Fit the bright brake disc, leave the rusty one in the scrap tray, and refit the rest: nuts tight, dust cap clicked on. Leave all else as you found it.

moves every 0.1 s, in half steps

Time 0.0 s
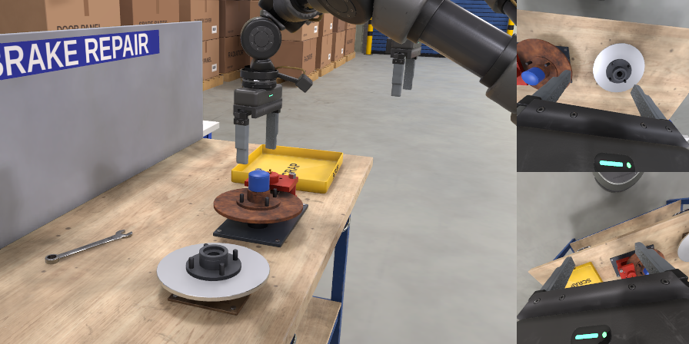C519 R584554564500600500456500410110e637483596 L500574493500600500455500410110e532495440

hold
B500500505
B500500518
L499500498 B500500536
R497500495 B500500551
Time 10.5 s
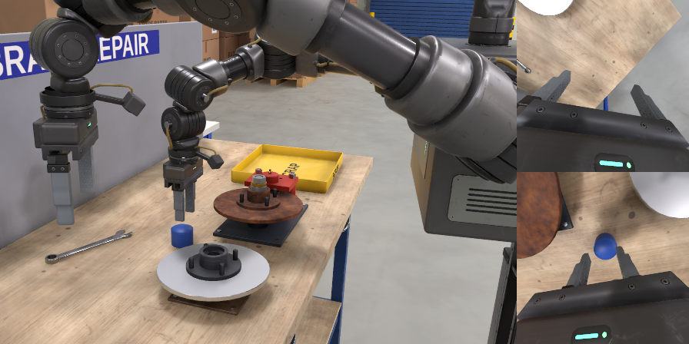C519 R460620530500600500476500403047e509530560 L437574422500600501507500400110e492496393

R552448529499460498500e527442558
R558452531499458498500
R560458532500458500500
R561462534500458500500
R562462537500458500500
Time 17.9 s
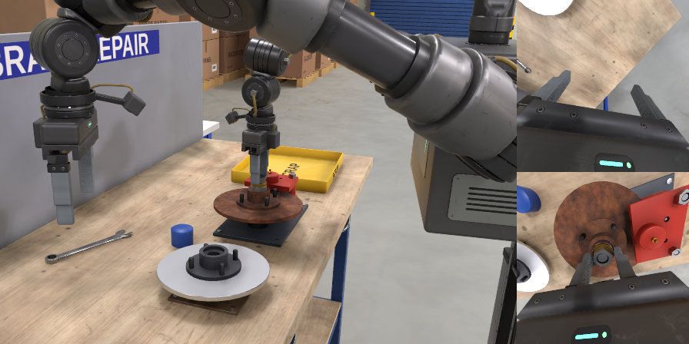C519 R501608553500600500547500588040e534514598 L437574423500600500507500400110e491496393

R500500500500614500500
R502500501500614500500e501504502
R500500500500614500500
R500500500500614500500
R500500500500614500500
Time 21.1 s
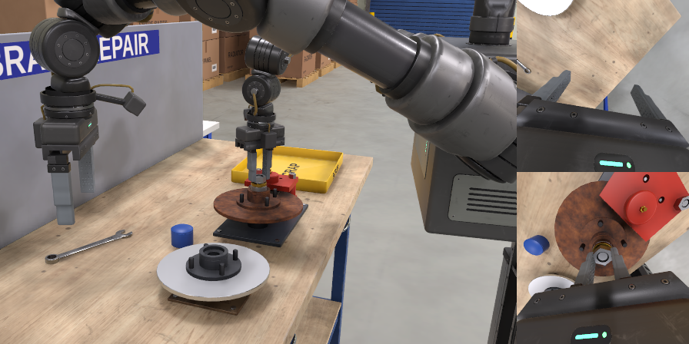C519 R501607553500600500576500565029e534512598 L437574422500600501508501400110e492496393

R499502502500384500500
R500502500500382500500
R500502500500382500500e500490494
R500502500500382500500
R500502500500382500500
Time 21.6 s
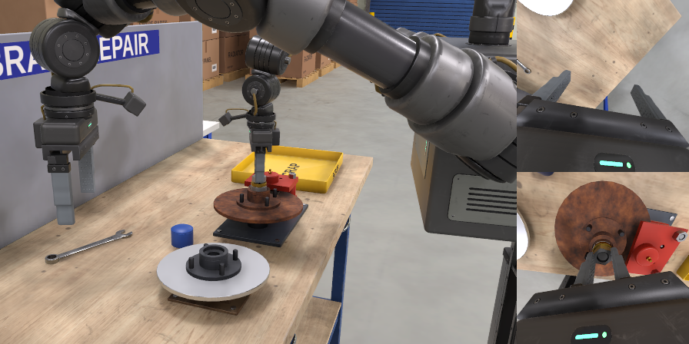C519 R501607553500600500483500599029e534509596 L437574423500600500507500400110e492496393

R500502500500382500500e499490496
R500502500500382500500
R500502500500382500500
R500502500500384500500e499506502
R500502500500382500500
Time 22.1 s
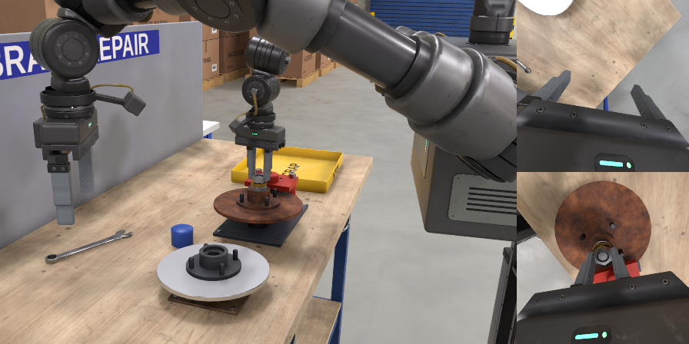C519 R501607553500600500406500535029e534507595 L437574423500600500507500400110e491496393

R500502500500382500500
R500502500500382500500
R500504500500382500500
R500504500500382500500
R500504500500390500511e500490494
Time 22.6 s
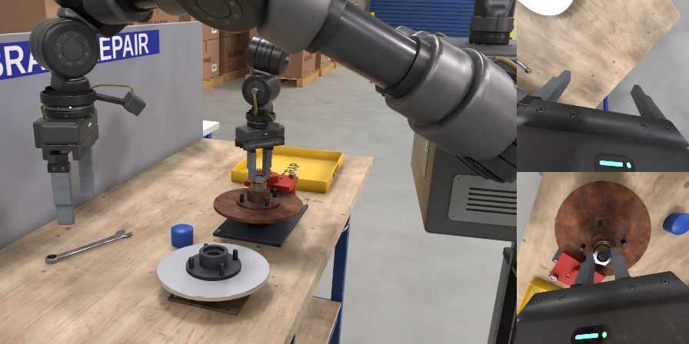C519 R501607553500600500422500437029e534507595 L437574422500600500508500400110e491496393

R500504500500428500500
hold
hold
hold
hold
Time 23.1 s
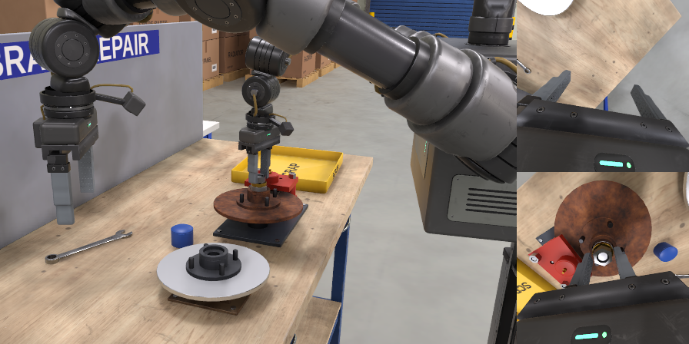C519 R501608553500600500446500416040e534506594 L437574423500600500507500400110e492496393

R502498499500544500500
R500500500500588500500
R500500500500612500500
R500500500500614500500e500508506
R500500500500614500500
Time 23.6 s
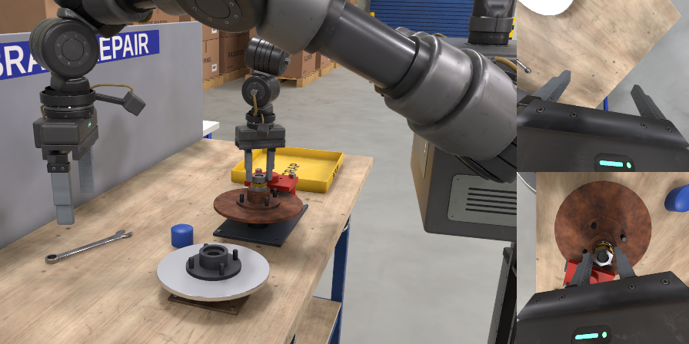C519 R501607553500600500402501480040e534508595 L437574423500600500507500400110e492496393

R500500500500612500500
R500500500500614500500e501508504
R500498500499614502500
R500498500500614500500
R502500501500612500500
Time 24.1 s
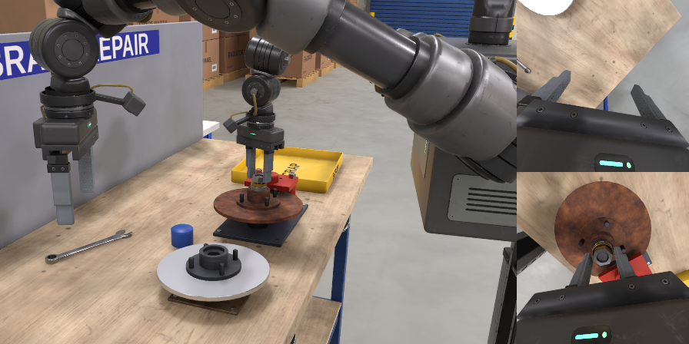C519 R501607553500600500424500565040e534510597 L437574423500600500508500400110e492496393

R500500500500612500500e499506502
R500500500500614500500
R501500498500614500500
R500500500500614500500
R500500500500612500500e499506502
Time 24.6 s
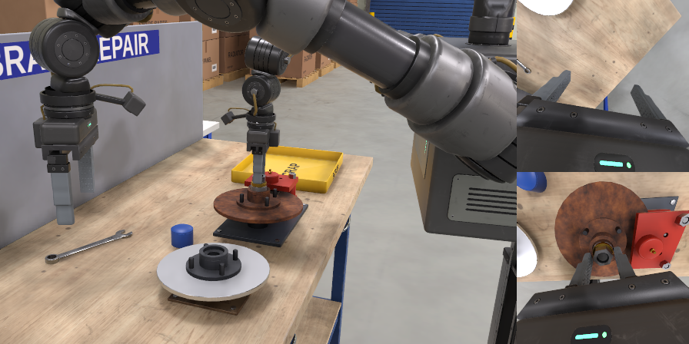C519 R501607553500600500524500597040e534513598 L437574423500600500507500400110e492496393

R500500500500614500500
R500500500500614500500
R500500500501614498500
R502500501501612498500e498504499
R502500501500614500500
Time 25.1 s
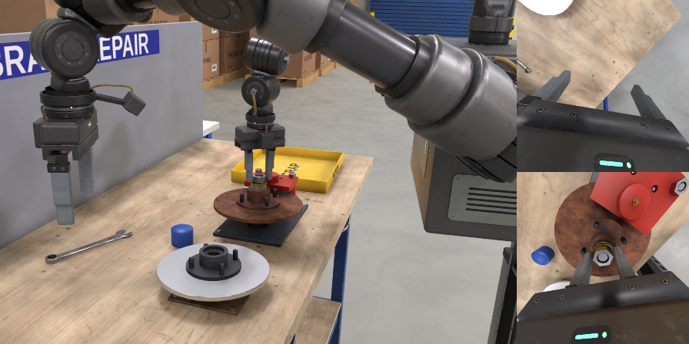C519 R501607553500600500595500532040e534515599 L437574423500600500507500400110e492496393

R500500500500612500500
R500500500500614500500e500500500
R500500500500612500500e498484491
R501498498500612500500
R501500498500614500500
